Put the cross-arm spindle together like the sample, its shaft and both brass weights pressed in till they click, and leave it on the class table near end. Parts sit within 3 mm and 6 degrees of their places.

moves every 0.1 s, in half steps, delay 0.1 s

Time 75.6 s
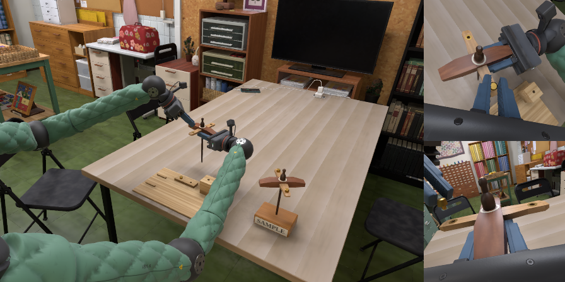C528 R492643544426502567567500574030e484663392 L485630533566574514522499403011e332636510

L500514496
L498502496
hold
hold
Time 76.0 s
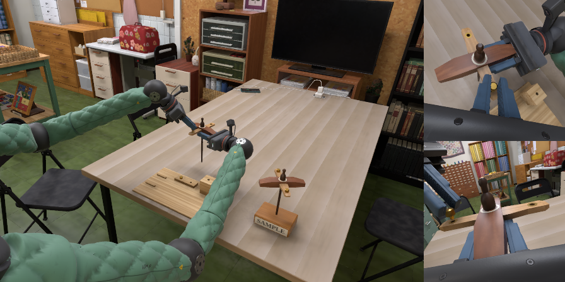C528 R491642544426502567567500574030e484663391 L485633533566573515523499403011e332637510

hold
hold
L498498496
L498500496
L500502496
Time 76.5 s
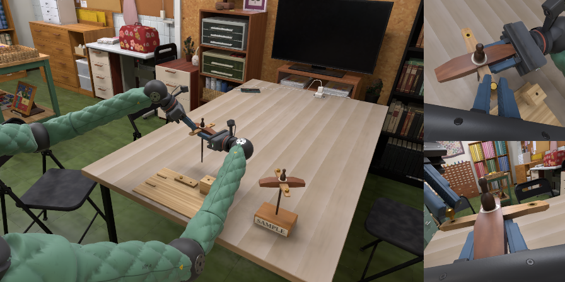C528 R492642544426502567567500574030e484663392 L485633533566573515523499403011e332637510

L500504496
L501506497
L501504497
hold
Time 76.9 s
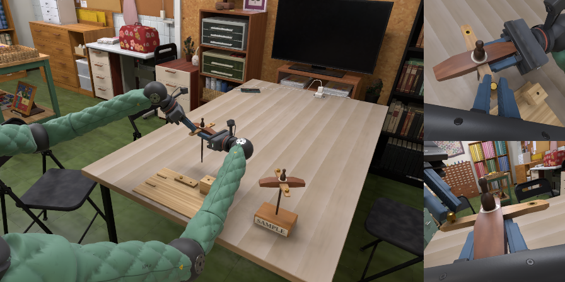C528 R492642544426502567567500574030e484663392 L485635533566573515523499403011e331638509

L500498496
hold
hold
L501496497500500500510
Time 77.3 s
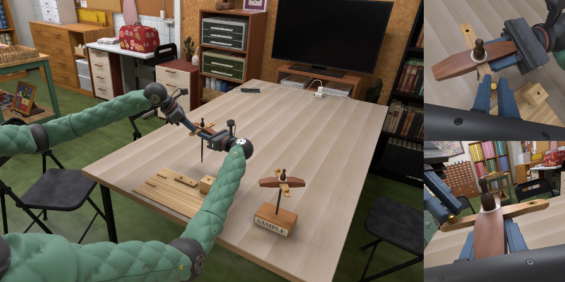C528 R491643544426502567567500574030e484663392 L485635532566573515523499403011e331638509

hold
hold
hold
L498492496
L493472495
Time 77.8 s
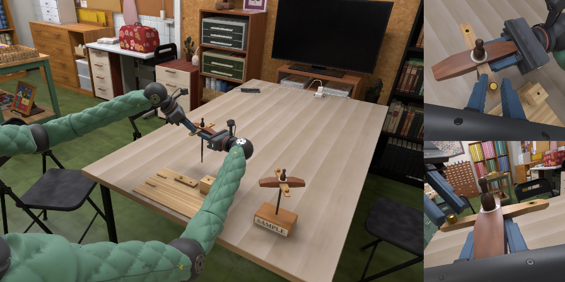C528 R492642544426502567567500574030e484663392 L485635533566573515523499403021e331638509

L483458493500502500500
L457482482500506500500
L431522470501508502504
L429552462501510502500
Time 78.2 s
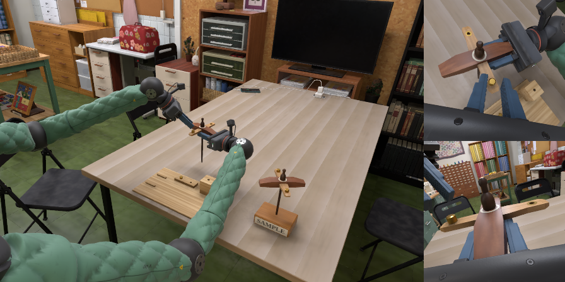C528 R491642544426501567567500574030e484663392 L478632530567573513520499402021e322637510

L446572456500512500506
L475588452500512500500
L499596451501510502508
L514596452501508502500
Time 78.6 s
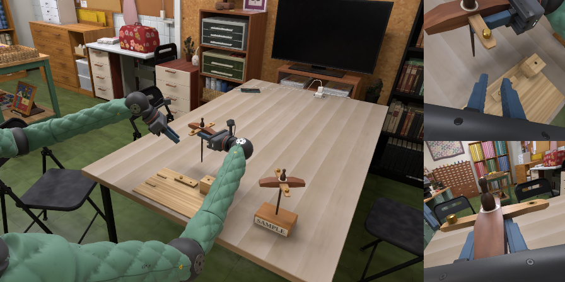C528 R492642544426502567567500574030e484663391 L469648521567574508512500401026e312645505

L516596458500508500500
L511580469
L506564481500502500500
L503534492
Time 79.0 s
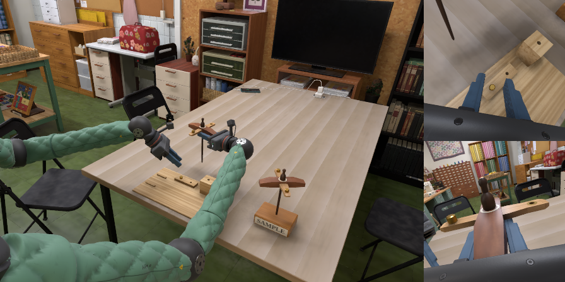C528 R492642544426502567567500574030e484663392 L472668514567574505508500400029e312653500

L501508497
L501496497
hold
L501500497
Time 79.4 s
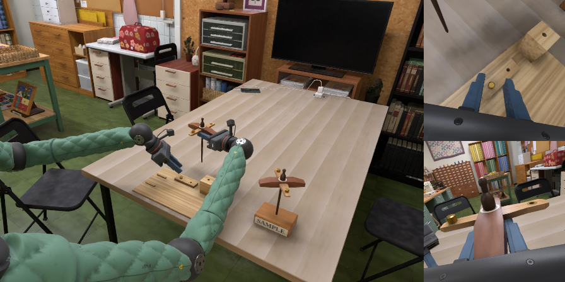C528 R491642544426502567567500574030e484663392 L472671513567574505507500400029e312654500

L506516499
L512534498
L510536497
L505530497
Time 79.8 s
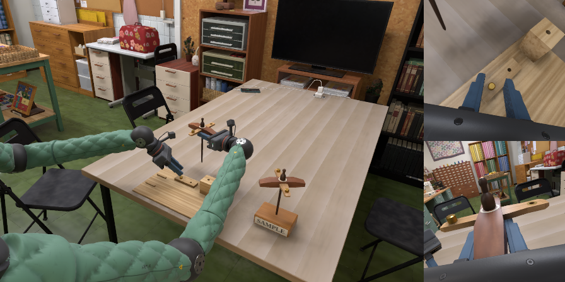C528 R492642544426502567567500574030e484663392 L474677513567574505507500400029e313656498

L501514497
L499502498
hold
L499496498500500500470
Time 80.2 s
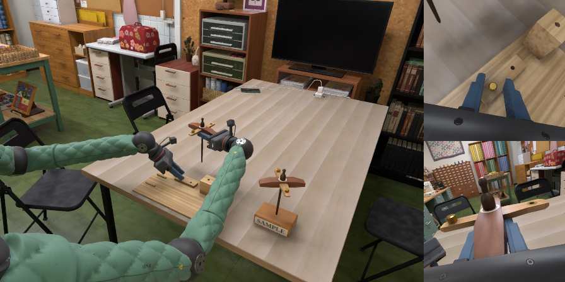C528 R491642544426502567567500574030e484663392 L474680513567574505507500400029e313657497

hold
hold
hold
hold
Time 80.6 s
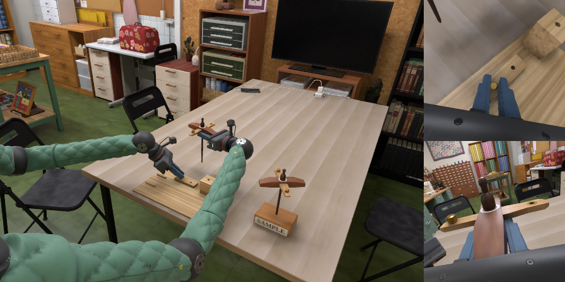C528 R491642544426502567567500574030e484663392 L474680513567574505507500400011e313657497

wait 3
L502466499
L500434504500502500500
L498418523501508502500
L500412543500514500500
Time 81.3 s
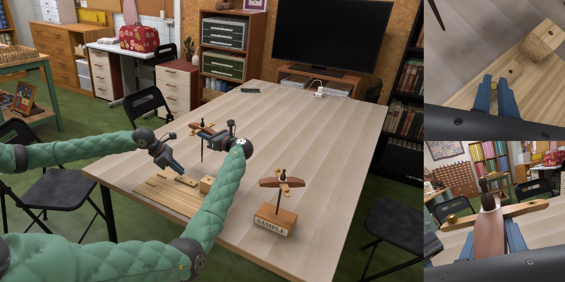C528 R492642544426502567567500574030e484663392 L474673514567574504507500400011e313655499

L502410555500516500500
L500414561500516500500
L499412564502518499500
L499414559502518499500
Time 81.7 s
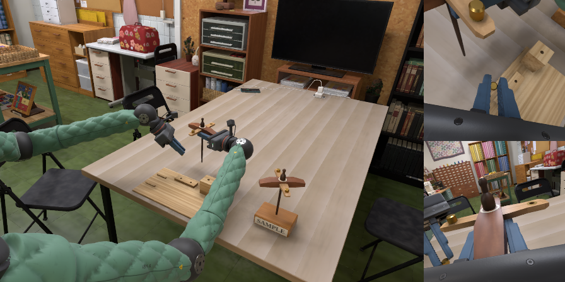C528 R492643544426502567567500574030e484663392 L474653528567574496494500400011e317641508

L501416558500516500500
L502414560500518500500
L504416561502520499500
L511416562502522499500
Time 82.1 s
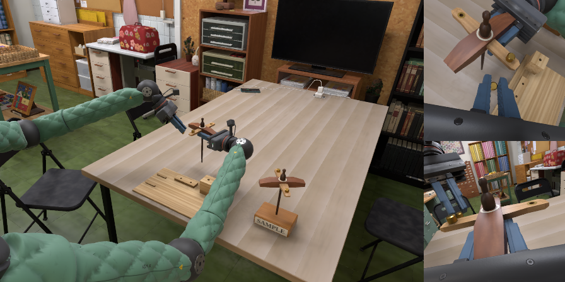C528 R492643544426502567567500574030e484663391 L474635542566574487480500402011e324631513

L525426557502528499500
L538442548502532499500
L555468532502534499500
L565494516503534501500
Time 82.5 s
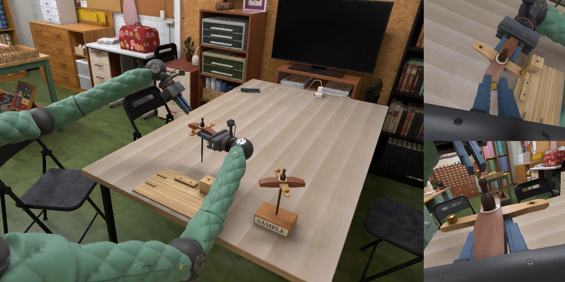C528 R492643544426502567567500574030e484663391 L481621554562573472458501409011e342621515

L574514504503536501500
L576524495502532499500
L571528481502524499500
L555528472503514501500
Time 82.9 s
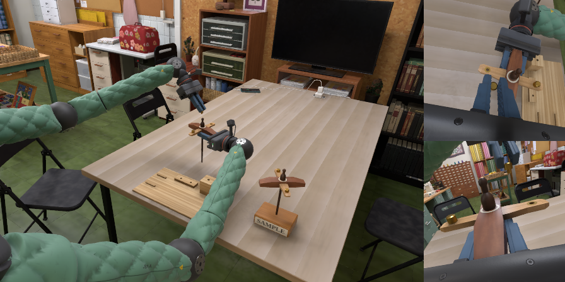C528 R492643544426501567567500574030e484663391 L497625555554573457437501423011e365615512

L531530477
L512528489
L503516496
L501504497
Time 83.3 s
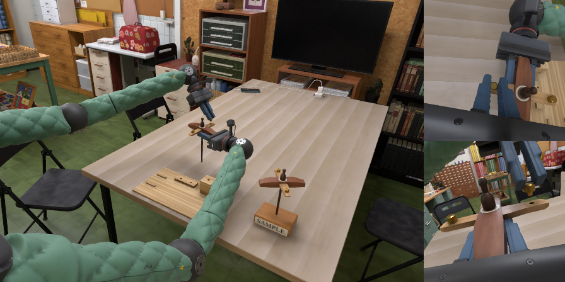C528 R491642544426502567567500574030e484663391 L503632552551574456433502425011e369616510

hold
hold
hold
hold
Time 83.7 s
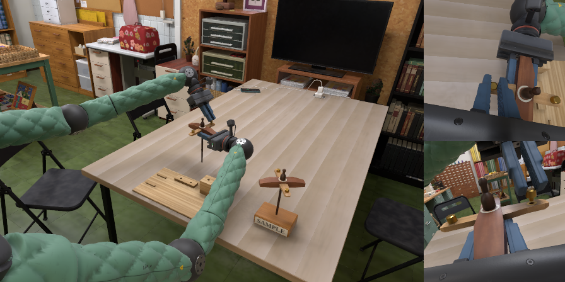C528 R492642544426502567567500574030e484663391 L503632552551574456433502425011e369616510

hold
L500500496
L500502496
L501502497
L499502498
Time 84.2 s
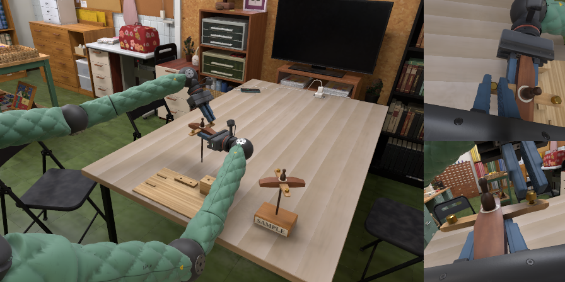C528 R491642544426502567567500574030e484663391 L503633552552574456433502425011e369617510

L500504496
hold
hold
L499496498
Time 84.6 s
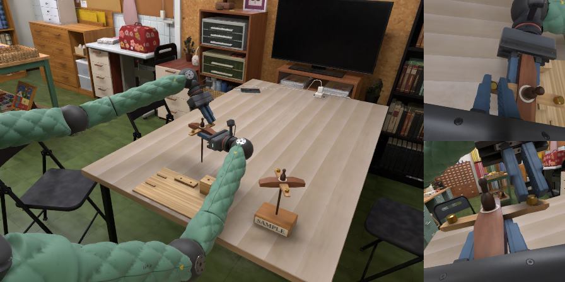C528 R491642544426502567567500574030e484663391 L503634552552574456433502425011e369617509

hold
L499496498500500500510
hold
L500496496
hold
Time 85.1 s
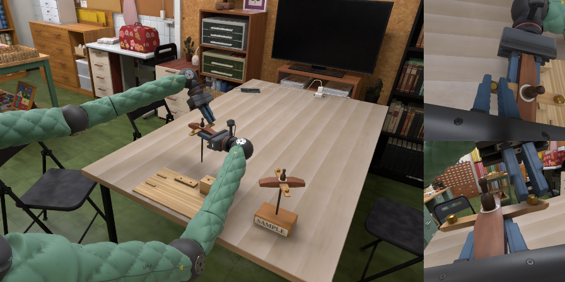C528 R491643544426502567567500574030e484663391 L503635552552574456433502425021e369617509

L497494499500500500527
L480486515501500502500
L462478522501500506540
L445480497501500506540
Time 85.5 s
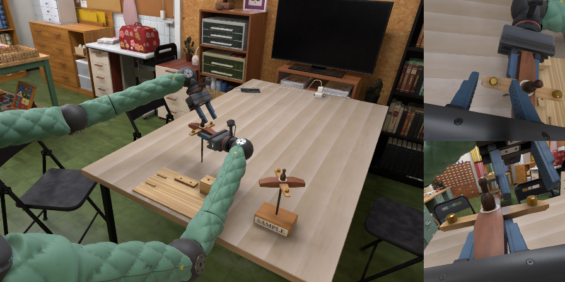C528 R492643544426502567567500574030e484663391 L499632555550575456434501425069e366615511

L441488460502502504535e455528505
L463494445
L492496441
L516500452
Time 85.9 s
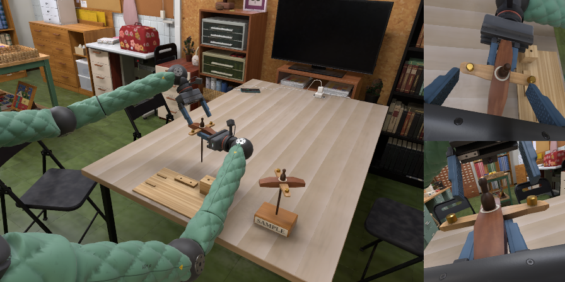C528 R491642544426502567567500574030e484663391 L491631545549576457433501426104e356621512

L521504467
L514508484
L504512494502500499500
L500516496503500496500
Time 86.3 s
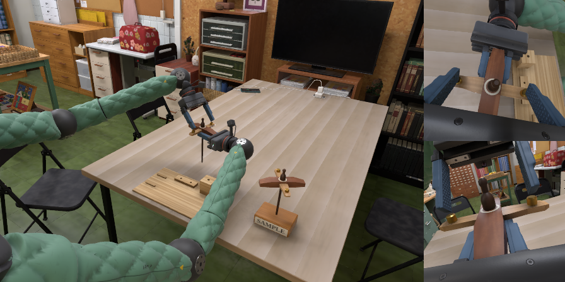C528 R492643544426502567567500574030e484663391 L494634542549576457433501426104e356623511

L501518493504500495500
L503526492506500495500
L503530492
L503528492504500498500
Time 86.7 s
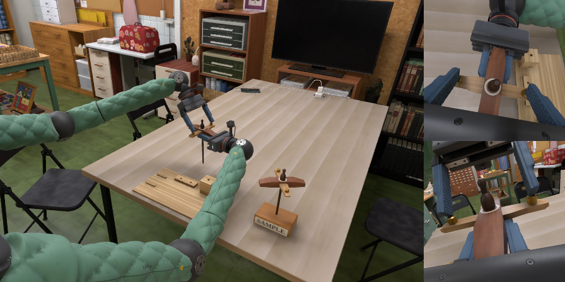C528 R492645544426503567567499574030e484663391 L494636541551575458433505426104e355625511

L504522494503500501500
L504520495494500510500
L505518497484500517500
L507518496489498513500
